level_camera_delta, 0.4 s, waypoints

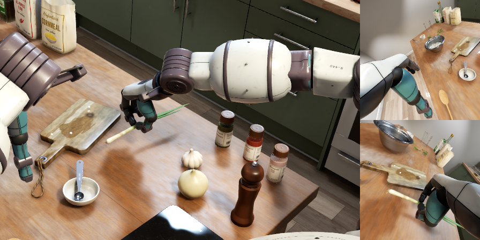R -30 845 1146, 1 100 0, -65 1 76, 0, tips 24 45 133, 27 68 136, 9 54 84. L -250 610 723, 0 100 0, 74 0 -67, 119, tips 22 14 152, 30 -130 154, 6 -130 154. Camera 904, 6 58 81, 99 -10 0

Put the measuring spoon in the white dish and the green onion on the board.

R349490534499448500501t501503499i500497499m500500500 L499501501500500500500
